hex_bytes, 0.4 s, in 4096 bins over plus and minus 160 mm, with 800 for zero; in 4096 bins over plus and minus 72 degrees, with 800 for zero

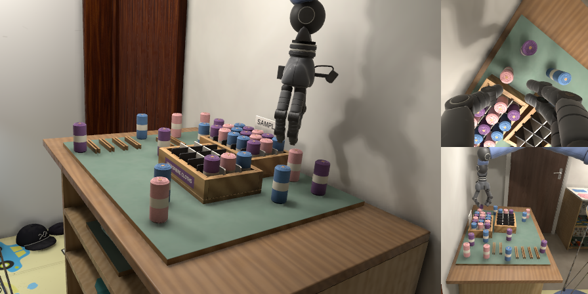R 185 200 865, -1 100 -1, -40 -1 -92, 44, tips 0 -34 177, 15 33 178, -15 32 178. Base. Camera 339, 2 28 96, 100 -8 0

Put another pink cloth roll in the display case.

8927208DA7FF7FC845B49800800800800800800800800800800800800
